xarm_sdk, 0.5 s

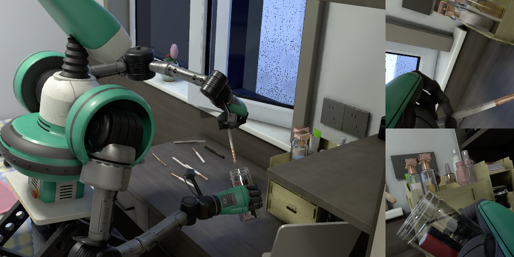R 501 -188 94, 86 32 -39, 49 -71 51, 28, tips 16 20 123, 21 67 124, 5 59 124, -12 64 121, -27 78 109. L 504 -68 264, 10 51 -85, -99 16 -1, 0, tips 18 -36 107, 19 -54 108, 7 -45 63, -10 -43 56, -22 -42 51. Base. Camera -364 -1079 781, 55 75 -37, 82 -58 3
right.set_servo_cartesian([500.7, -187.9, 94.0, 127.2, -50.3, 80.1])
right.set_gripper_position(246)
right.move_thumb(15.7, 20.4, 122.6)
right.move_index(21.4, 67.2, 123.9)
right.move_middle(4.7, 59.1, 124.3)
right.move_ring(-11.6, 64.3, 120.7)
right.move_little(-26.5, 77.9, 108.5)
left.set_servo_cartesian([504.4, -68.4, 263.8, -179.2, 31.4, -99.0])
left.set_gripper_position(0)
left.move_thumb(17.9, -35.8, 106.5)
left.move_index(19.1, -54.2, 108.3)
left.move_middle(6.6, -44.8, 63.1)
left.move_ring(-9.9, -42.9, 56.3)
left.move_little(-22.1, -41.5, 51.2)
base.move(0.0, 0.0, 0.0)

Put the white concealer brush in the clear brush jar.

right.set_servo_cartesian([500.8, -187.5, 94.1, 127.3, -50.3, 80.1])
right.set_gripper_position(114)
right.move_thumb(15.0, 48.4, 116.6)
right.move_index(20.8, 52.3, 120.1)
right.move_middle(4.3, 49.3, 120.3)
right.move_ring(-11.7, 56.9, 118.3)
right.move_little(-27.2, 76.1, 109.0)
left.set_servo_cartesian([500.7, -71.7, 269.1, -179.7, 32.9, -100.0])
left.move_thumb(17.9, -37.8, 105.5)
left.move_index(19.0, -51.1, 106.3)
left.move_middle(6.6, -44.4, 67.6)
left.move_ring(-10.3, -41.5, 59.7)
left.move_little(-21.0, -40.5, 54.3)
base.move(-0.1, -0.2, 0.0)
